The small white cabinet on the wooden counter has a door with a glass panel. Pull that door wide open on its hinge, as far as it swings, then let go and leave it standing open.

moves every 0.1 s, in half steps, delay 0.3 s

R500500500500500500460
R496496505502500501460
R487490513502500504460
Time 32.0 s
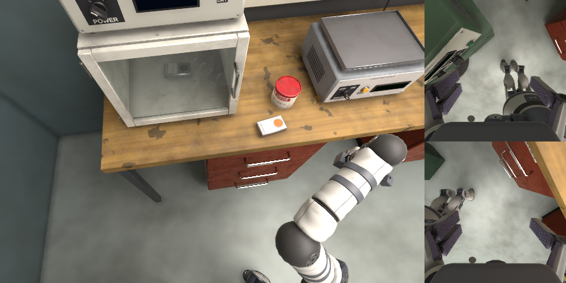C565 R591670298500600500551500586120e545633253 L461668178500600500551500586120e480640120

R475480528504500508500
R458468546507500511500
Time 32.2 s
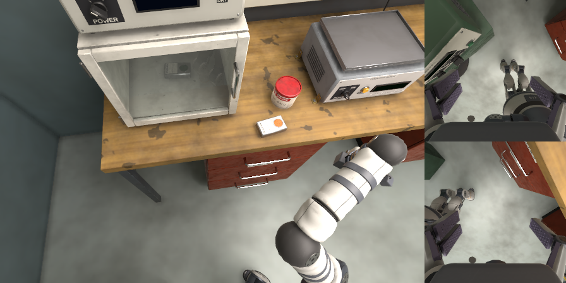C565 R591670298500600500551500586120e545633253 L461668178500600500551500586120e480640120

R445458561510500516460e518496522
R435452571514500521460e524496527
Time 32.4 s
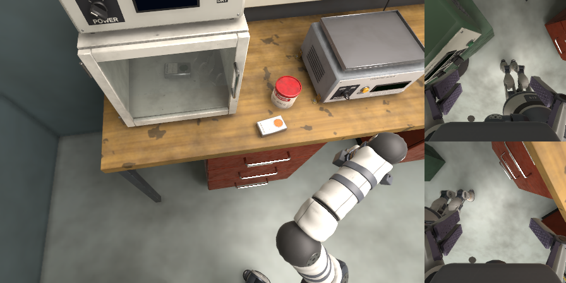C565 R589668299499600501551500586114e545633253 L461668178500600500551500586120e480640120

R430450577514500524460e530496530
R429448579515500525460e534496531
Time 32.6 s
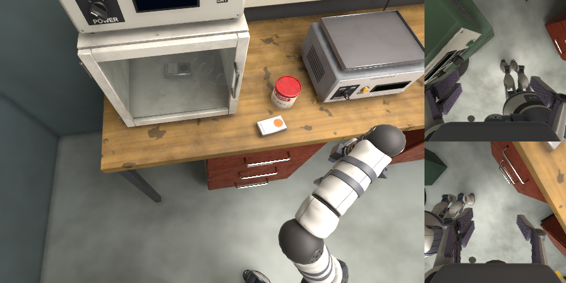C565 R585665304495600503551500586080e547633254 L461668178500600500551500586120e480640120

R427448580517500527460e537494530
R426448579519502528462e539496529
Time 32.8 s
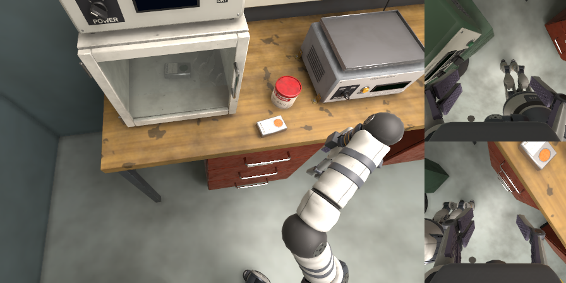C565 R579660311488599507551500586080e549633257 L461668178500600500551500586120e480640120

R424450580520502532500e540498530
R426450579522502533500e542500531
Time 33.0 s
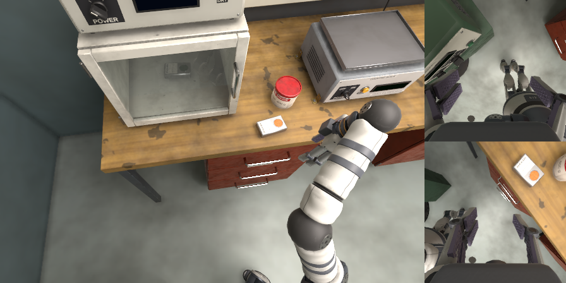C565 R572655318481598511551500586056e552632260 L461668178500600500551500586120e480640120

R426452579522500536500e539502529
R428454576524500537500e531504525
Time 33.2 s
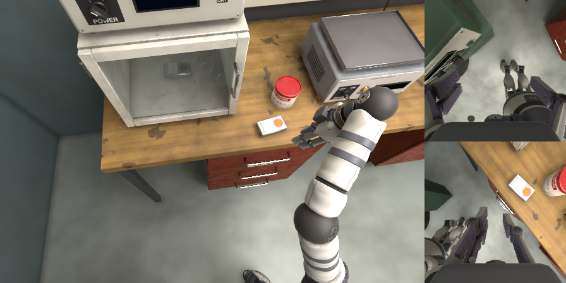C565 R565650326473595516552500586030e556632264 L461668178500600500551500586120e480640120

R432460571525500539500e520504519
R436466566525502539500e507504511
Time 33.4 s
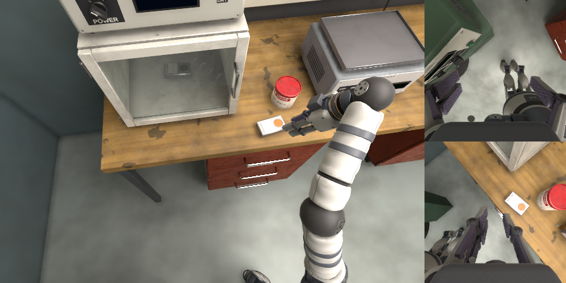C565 R557646334464590522552500585030e560632267 L461668178500600500551500586120e480640120

R445472556524502537500e493502499
R451478548523502539500
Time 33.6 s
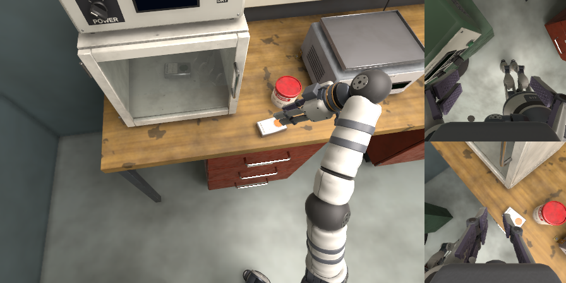C565 R551642341453584528552500586030e563632270 L461668178500600500551500586120e480640120

R459488538522502536500
R466496529522502533500
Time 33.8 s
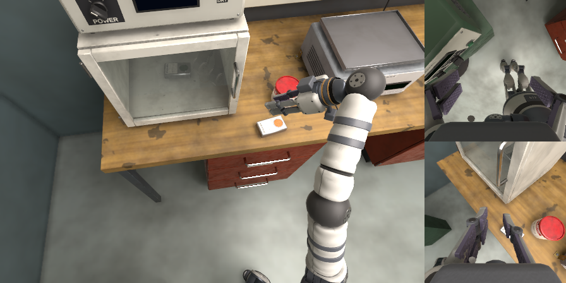C565 R545639346444575534552500585030e565633272 L461668178500600500551500586120e480640120

R478500518518502525500e468502482
R488500511512502517500e474506491
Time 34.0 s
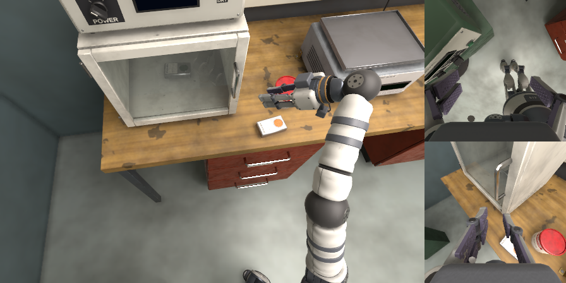C565 R541637350437568538552500585030e564633272 L461668178500600500551500586120e480640120

R495500506507502511500e481506498
hold
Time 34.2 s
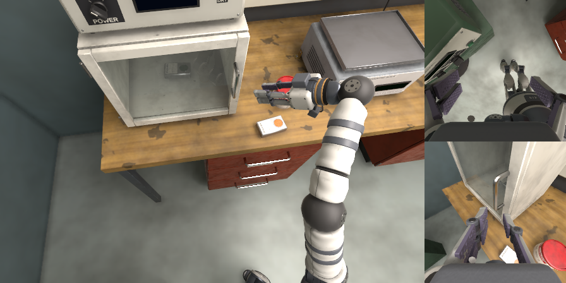C565 R537637353429555544553500585030e561633269 L461668178500600500551500586120e480640120

hold
hold
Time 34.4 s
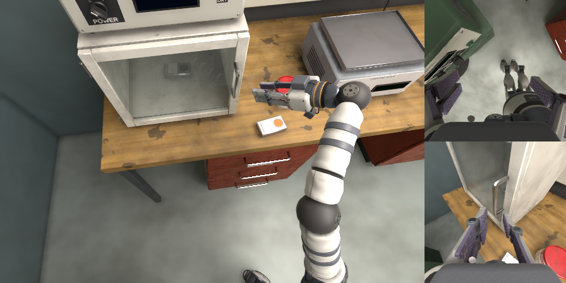C565 R536637354427551546553500585030e559633269 L461668178500600500551500586120e480640120

R499502502
R491506505
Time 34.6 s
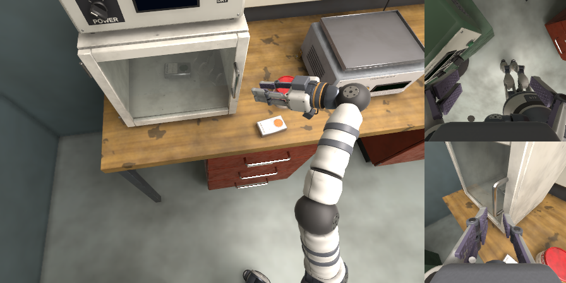C565 R536637354426549546553500585029e558634268 L461668178500600500551500586120e480640120

R477514512
R457524524502500501500
R440534536502502504500
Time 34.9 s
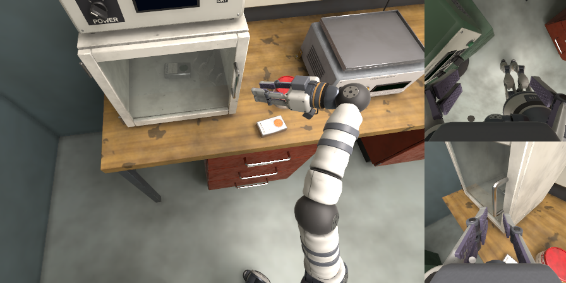C565 R536637354426549547553500585030e558634268 L461668178500600500551500586120e480640120

R433540541503502505500
R436540541503502505500e468532520
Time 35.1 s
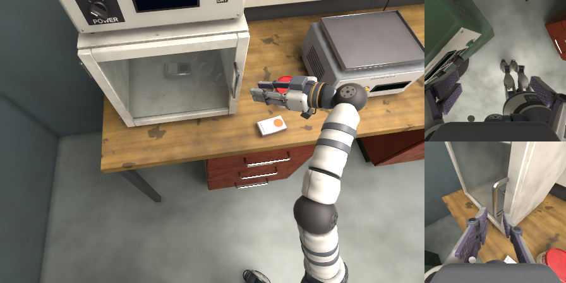C565 R534638355426549547553500585030e557634269 L461668178500600500551500586120e480640120

R451530532
R465520524
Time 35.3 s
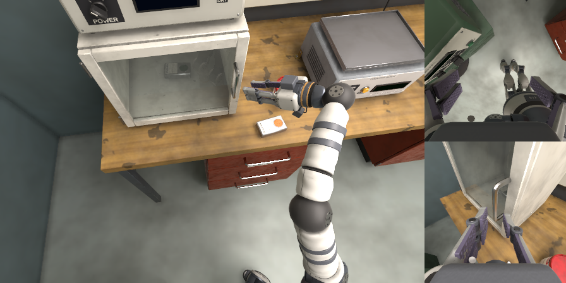C565 R530640357426548547553500585030e555636270 L461668178500600500551500586120e480640120

R483510512
R492504504
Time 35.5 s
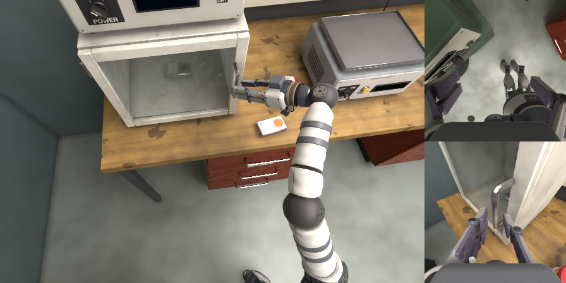C565 R522645362425546548554500584030e552639272 L461668178500600500551500586120e480640120

hold
hold
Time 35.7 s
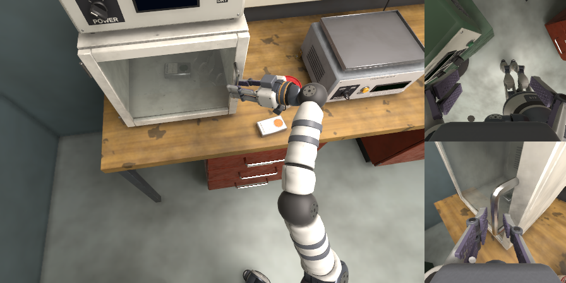C565 R519647364425546548554500584029e550641274 L461668178500600500551500586120e480640120

hold
R502502501500500500471
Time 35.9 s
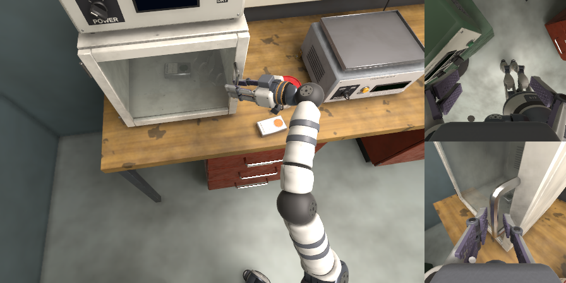C565 R518648365425545548554500584029e550642274 L461668178500600500551500586120e480640120

hold
hold
R500502500
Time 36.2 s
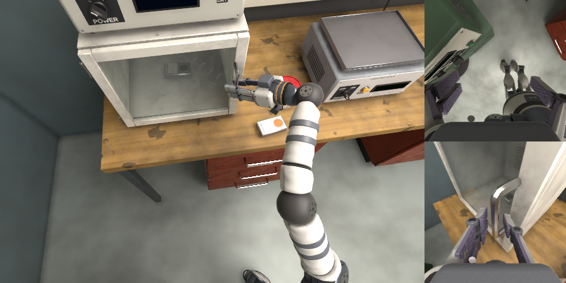C565 R517648365425545548554500584030e550642274 L461668178500600500551500586120e480640120

hold
R503500500
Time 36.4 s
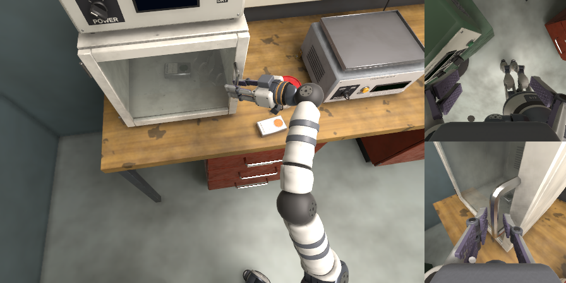C565 R518648366425545548554500584030e550642274 L461668178500600500551500586120e480640120

R502498491500498500500
R502498476500494500500
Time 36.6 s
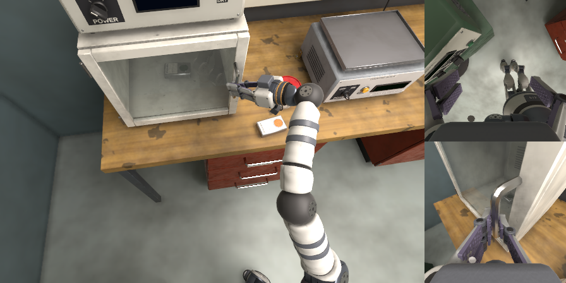C565 R517648365425545548554500584011e550642274 L461668178500600500551500586120e480640120

R502498450500488500500
R500498418500480500500
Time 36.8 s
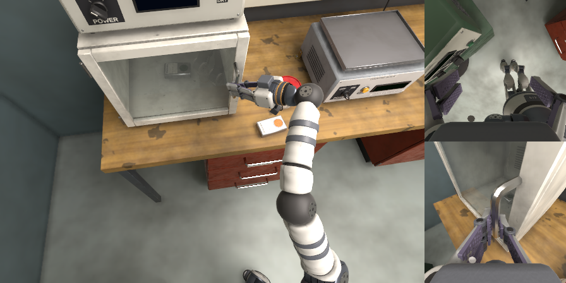C565 R517648365425545548554500584011e550642274 L461668178500600500551500586120e480640120

R495498388500478497500e475476436
R490498386501478496500e473478429
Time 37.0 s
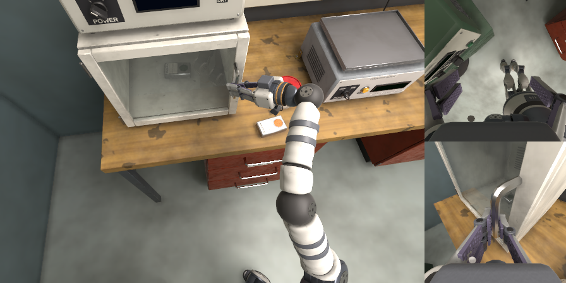C565 R517648365425545548554500584011e550641273 L461668178500600500551500586120e480640120

R481498387500480497500e472482420
R475498385500482497500e472486418
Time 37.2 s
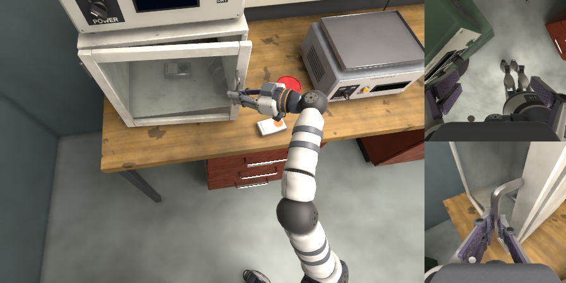C565 R518648355421544543548501588011e548639268 L461668178500600500551500586120e480640120

R472498392500486497500e472494420
R472498410e476498429
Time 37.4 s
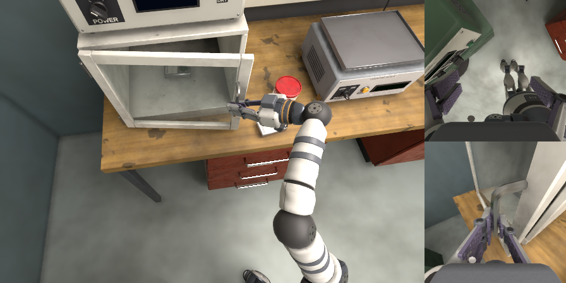C565 R517648345419544538542501591011e545637261 L461668178500600500551500586120e480640120

R479498437e482502446
R484498459
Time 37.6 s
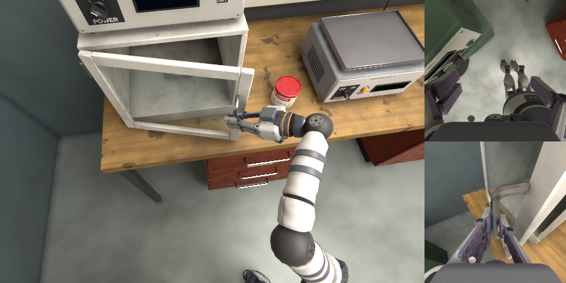C565 R515648336417544535539501592011e542635253 L461668178500600500551500586120e480640120

R494498479501496498500
R496498492
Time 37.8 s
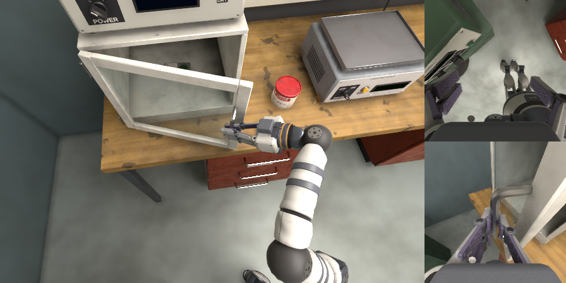C565 R512648326417545533537501593011e540635245 L461668178500600500551500586120e480640120

hold
hold
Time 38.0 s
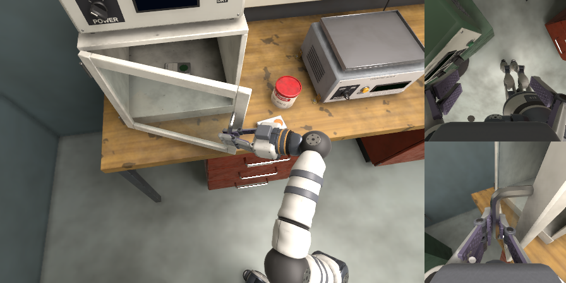C565 R510648322417545532536501593011e538635241 L461668178500600500551500586120e480640120

hold
hold
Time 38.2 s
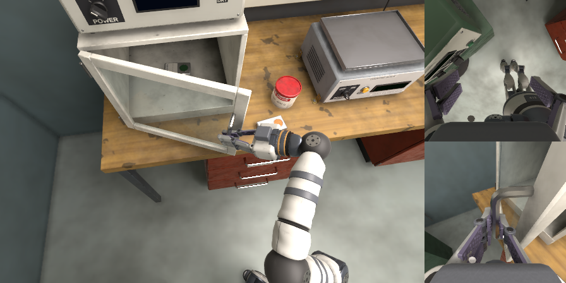C565 R510648322417545532536500593011e538635240 L461668178500600500551500586120e480640120

R498496499
hold
hold
R501494498501500498515
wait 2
R505498497
R515504494
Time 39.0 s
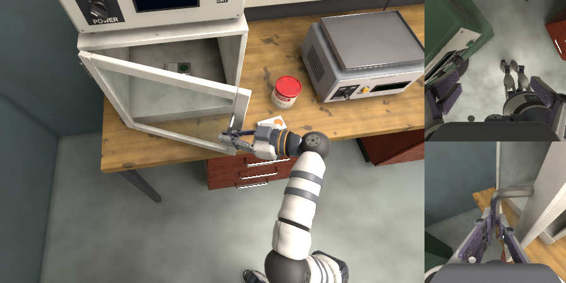C565 R510648322417545532536500593011e538635240 L461668178500600500551500586120e480640120

R529504490500498500500
R552502483500492500500
